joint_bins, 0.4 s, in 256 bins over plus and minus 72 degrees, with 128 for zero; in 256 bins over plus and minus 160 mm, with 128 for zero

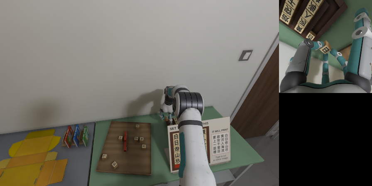R joints 16 56 67 0 57 -89, 709 -187 107, 0 0 -100, 29 96 0, 28, tips 0 -21 146, 102 -33 138, 13 18 146, -13 19 146, -102 -33 138. Torso joints 693. Base. Camera 29 168 876, 80 -16 -58, -20 -98 0

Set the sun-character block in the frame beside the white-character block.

134 133 124 128 127 109 21 128 128 128 128 128 128 128 128 129 127 128 128 128 128 128 128 128 128 128
